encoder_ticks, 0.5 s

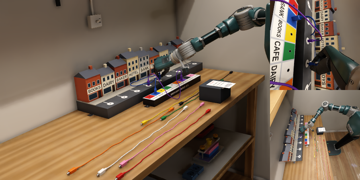R joints 85 35 -111 80 20 -31 35, 734 -135 81, 56 -36 -74, 64 76 12, 3, tips 16 29 125, 17 50 125, 6 45 62, -10 44 55, -22 42 50. Torso joints 693. Base. Camera -220 1153 550, 62 -71 -32, -77 -64 -8
3011,2450,784,2963,2276,1695,2452,3,16,29,125,17,50,125,6,45,62,-10,44,55,-22,42,50,693,0,0,2048

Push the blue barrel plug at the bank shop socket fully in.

3057,2409,715,2945,2382,1663,2366,0,21,67,108,25,17,103,6,45,63,-10,44,55,-22,42,50,693,0,0,2049
